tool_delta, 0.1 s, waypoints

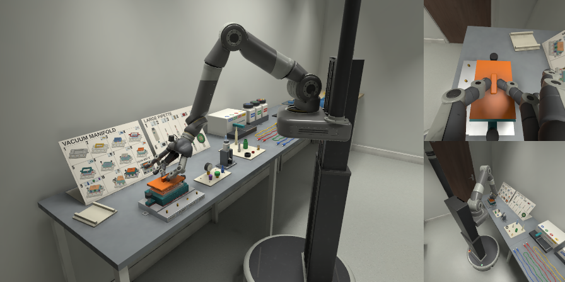R -201 543 1076, -46 71 -54, -77 -1 64, 8, tips 0 -18 175, 30 106 171, 0 14 178, -30 100 174. Base. Camera 1467, 0 34 94, 100 1 0

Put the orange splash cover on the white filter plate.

R493500507498500501492t500513495i500502499m500480491r500500500 B500500500
